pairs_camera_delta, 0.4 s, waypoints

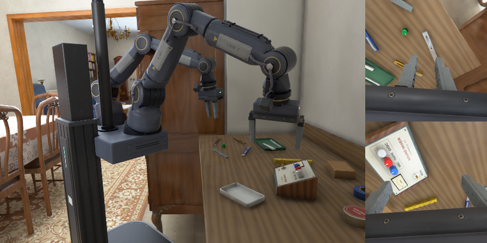R 261 56 684, 11 90 41, -86 -12 50, 110. L 138 -31 1098, 16 94 29, -68 -11 73, 27. Camera 324, -4 -98 -18

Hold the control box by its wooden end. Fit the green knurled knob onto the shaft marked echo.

R: position x=+22 y=+52 z=-100 rotation rx=-0.2 ry=-12.3 rz=-6.5 | L: position x=+44 y=+85 z=-24 rotation rx=+1.4 ry=+0.5 rz=-1.7
